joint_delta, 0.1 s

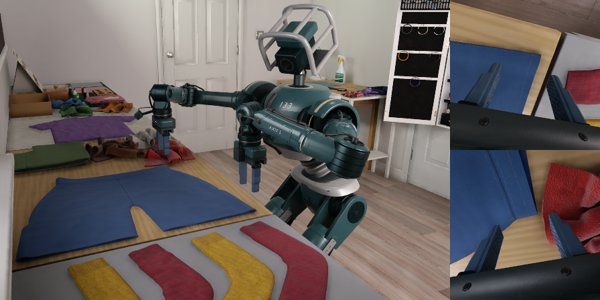R joints 91 47 -79 101 93 -102 55, 463 -216 881, 0 -1 -100, -1 -100 1, 61. L joints 91 58 -76 128 99 -103 71, 345 216 882, 0 3 -100, 0 100 3, 61. Torso joints 245. Base. Camera 905 1179 1337, -43 -85 -30, -90 44 1

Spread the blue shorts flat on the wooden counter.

R484498494503486515503485 L480502489506476516500485 B500500500
